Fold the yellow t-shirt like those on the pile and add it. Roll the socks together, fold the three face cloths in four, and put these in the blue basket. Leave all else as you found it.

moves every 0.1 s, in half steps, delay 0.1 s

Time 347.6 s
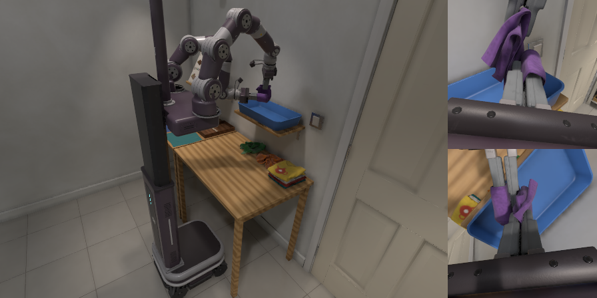C531 R562605596499594534498466594007e516516538 L561616596599505490489523403007e497546601

R499502488498492500500
R499504488496492500500
R499504490496492498500
R499506490496492498500
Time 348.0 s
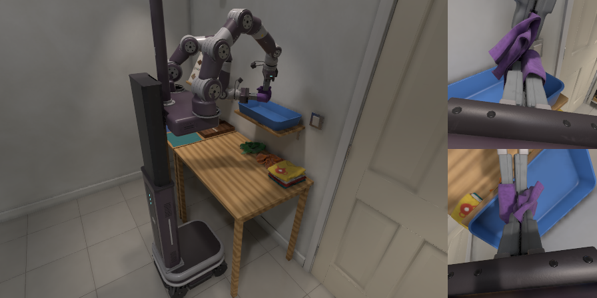C531 R562606594497594533492467594007e517517537 L561616596599505490489523403007e497546601

R499506490496492498500
R497504492498494500500
R497502494498496500500
R498500496
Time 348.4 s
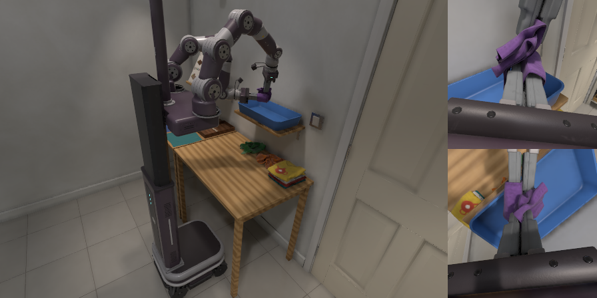C531 R563608593496595531487468594007e518517537 L561617596599505490489523403007e497546601

L496498502
hold
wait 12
R499500494498498498505
R499502488498496498518
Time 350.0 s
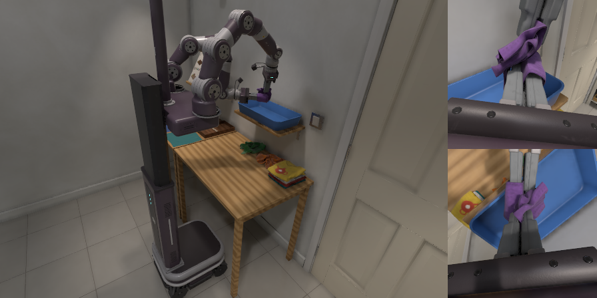C531 R563608593496595531487469594007e518517538 L561617596599505490489523403007e497546601

R498504482496496500500
R498506478494498501511
R498506476496498498500
R497506474496500498508
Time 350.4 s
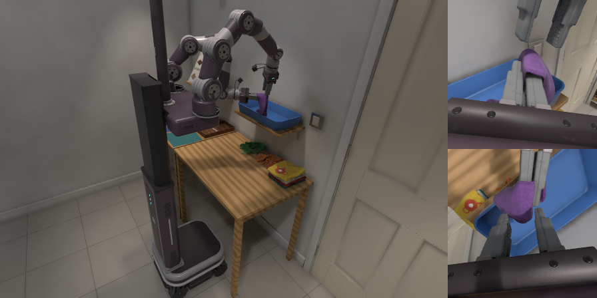C531 R563609589495596529484471594036e519517537 L561617597599505490489523403007e497546601

R497506474496502498500
R495504474496504498506
R496506476498506500500
R498506478498506500505
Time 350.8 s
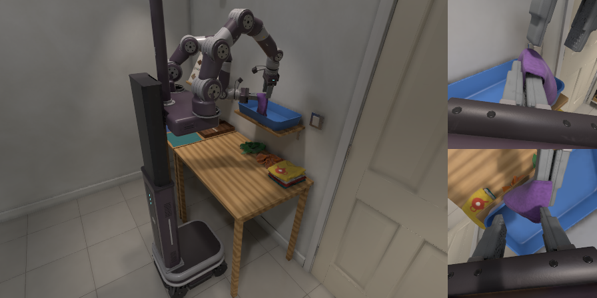C531 R563611584496596526485474595050e518516535 L561617596599505490489522403007e497546601

R496506478496508500500
R496506480496508500500
R497506486498506498500
R497504490
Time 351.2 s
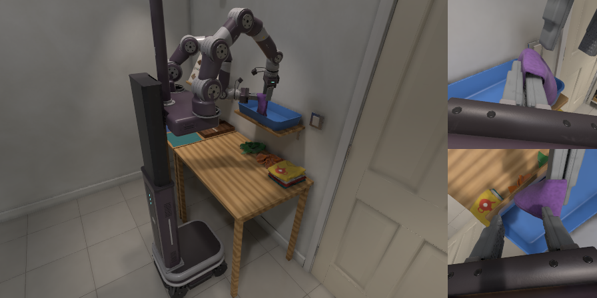C531 R562612579497597524490475596055e517516533 L561617596599505490489522403007e497546601

hold
hold
hold
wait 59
R495498488498502500503 L494494499500502500500
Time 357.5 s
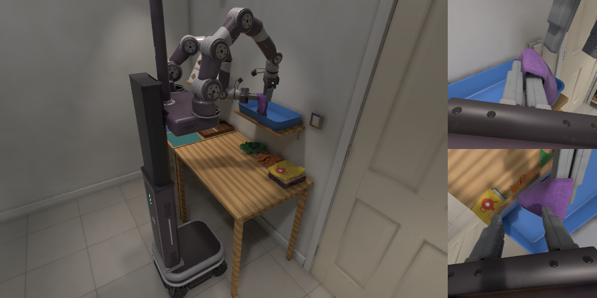C531 R562613578498597524492476597055e517516533 L561617596599505490489522403007e497546601

R489498475498502500506 L490488497
R484498459498502498500 L483478496502506500500
R481498446496502498500 L477466494502510498500
R481498446494502499500 L469458495502512498500
